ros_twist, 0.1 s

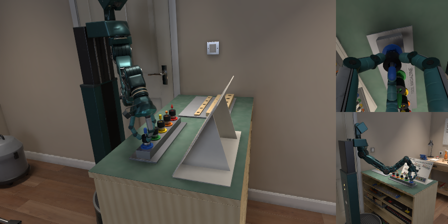R 460 -437 948, 1 0 -100, -79 61 0, 30, tips 0 -23 152, 21 12 152, -20 12 152. Base. Camera 905 -1141 1332, -41 85 -33, 91 42 -7

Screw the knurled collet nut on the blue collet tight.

twist: {linear: {x: 0.001, y: 0.000, z: 0.013}, angular: {x: 0.00, y: 0.00, z: 0.00}}
gripper: {position: 0.032}
thumb: {thumb_x: 0.000, thumb_y: 0.000, thumb_z: 0.000}
index: {index_x: 0.000, index_y: 0.000, index_z: 0.000}
middle: {middle_x: -0.005, middle_y: 0.013, middle_z: 0.004}
cmd_vel: {linear: {x: 0.000, y: 0.000}, angular: {z: 0.00}}
